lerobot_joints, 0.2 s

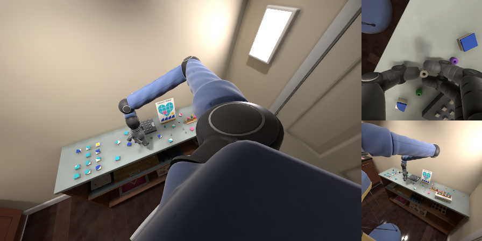R joints 73 56 -101 110 -69 -18 145, 618 -352 49, 0 0 -100, 100 -5 0, 3, tips 0 -14 158, 15 11 160, -15 11 160. Torso joints 916. Base. Head -58 48. Camera 98 -76 879, 35 -57 -75, -85 -52 0
{"j1.pos": 72.9, "j2.pos": 56.2, "j3.pos": -101.1, "j4.pos": 110.1, "j5.pos": -69.2, "j6.pos": -17.9, "j7.pos": 144.6, "grip.pos": 2, "thumb_x.pos": 0.0, "thumb_y.pos": -14.4, "thumb_z.pos": 158.2, "index_x.pos": 15.2, "index_y.pos": 11.5, "index_z.pos": 160.1, "middle_x.pos": -15.2, "middle_y.pos": 10.8, "middle_z.pos": 160.2, "t1.pos": 915.6, "forward.pos": 0.0, "left.pos": 0.0, "turn_left.pos": 0.0, "pan.pos": -58.5, "tilt.pos": 48.0}

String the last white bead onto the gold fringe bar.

{"j1.pos": 73.2, "j2.pos": 62.4, "j3.pos": -101.2, "j4.pos": 112.0, "j5.pos": -68.6, "j6.pos": -17.1, "j7.pos": 145.1, "grip.pos": 0, "thumb_x.pos": 0.0, "thumb_y.pos": -12.7, "thumb_z.pos": 157.2, "index_x.pos": 15.2, "index_y.pos": 10.0, "index_z.pos": 159.4, "middle_x.pos": -15.2, "middle_y.pos": 9.7, "middle_z.pos": 159.6, "t1.pos": 914.5, "forward.pos": 0.1, "left.pos": 0.0, "turn_left.pos": 0.0, "pan.pos": -58.5, "tilt.pos": 48.0}
